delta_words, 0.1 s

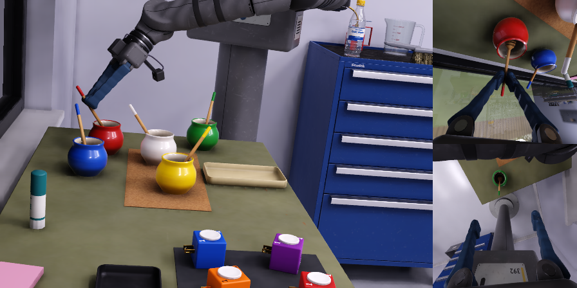R 13 119 1649, 0 100 1, -99 0 11, 124. L -251 332 1418, -53 76 -38, 43 -15 -89, 5. Camera 452, 3 27 96, 99 -11 0

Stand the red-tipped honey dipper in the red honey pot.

R right 0 L right 1 down 17 tipaway 0 close 3
